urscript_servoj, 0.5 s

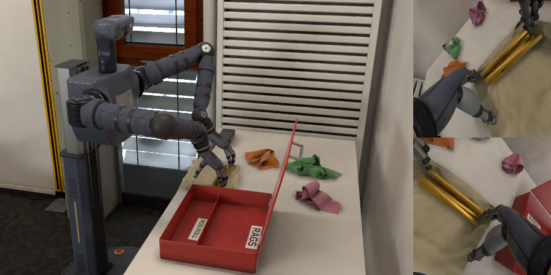R joints 91 8 -113 100 -118 70 -88, 459 44 842, -23 -9 -97, 96 13 -24, 96, tips 15 -12 123, 21 105 124, 4 106 125, -13 107 121, -28 104 102. L joints -63 135 20 130 22 -48 115, 431 253 832, -5 5 -100, -100 3 5, 96, tips 15 12 123, 21 -105 124, 4 -107 125, -13 -107 122, -28 -104 102. Torso joints 680. Base. Camera 1031 -1624 1747, -31 87 -38, 94 33 0
servoj([1.5825, 0.1456, -1.9693, 1.7507, -2.0634, 1.2164, -1.5284]) # right
rq_move(0) # right
set_thumb([0.015, -0.012, 0.123]) # right
set_index([0.021, 0.105, 0.124]) # right
set_middle([0.004, 0.106, 0.125]) # right
set_ring([-0.013, 0.107, 0.121]) # right
set_little([-0.028, 0.104, 0.102]) # right
servoj([-1.0977, 2.3582, 0.3574, 2.2680, 0.3875, -0.8427, 2.0067]) # left
rq_move(0) # left
set_thumb([0.015, 0.012, 0.123]) # left
set_index([0.021, -0.105, 0.124]) # left
set_middle([0.004, -0.107, 0.125]) # left
set_ring([-0.013, -0.107, 0.122]) # left
set_little([-0.028, -0.104, 0.102]) # left
set_torso([0.680])
set_base([0.000, 0.000, 0.0000])

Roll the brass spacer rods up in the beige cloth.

servoj([1.5817, 0.1471, -1.9686, 1.7696, -2.0712, 1.2098, -1.5252]) # right
set_thumb([0.015, -0.012, 0.124]) # right
set_index([0.028, 0.112, 0.121]) # right
set_ring([-0.012, 0.107, 0.121]) # right
set_little([-0.028, 0.105, 0.102]) # right
servoj([-1.0985, 2.3481, 0.3554, 2.2865, 0.3674, -0.8447, 2.0028]) # left
set_index([0.026, -0.100, 0.126]) # left
set_base([0.000, 0.000, 0.0002])
